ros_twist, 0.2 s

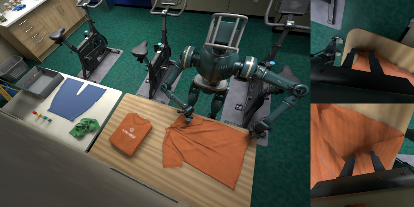R 386 -86 827, -1 0 -100, -96 -28 1, 45. L 322 436 819, 0 1 -100, 99 12 0, 38. Base. Camera 953 26 2079, -43 -32 -85, -41 90 -13

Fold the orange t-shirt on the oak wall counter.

right_twist: {linear: {x: 0.000, y: 0.000, z: -0.005}, angular: {x: 0.00, y: 0.00, z: 0.00}}
right_gripper: {position: 0.045}
left_twist: {linear: {x: 0.000, y: 0.000, z: 0.000}, angular: {x: 0.00, y: 0.00, z: 0.00}}
left_gripper: {position: 0.038}
cmd_vel: {linear: {x: 0.000, y: 0.000}, angular: {z: 0.00}}
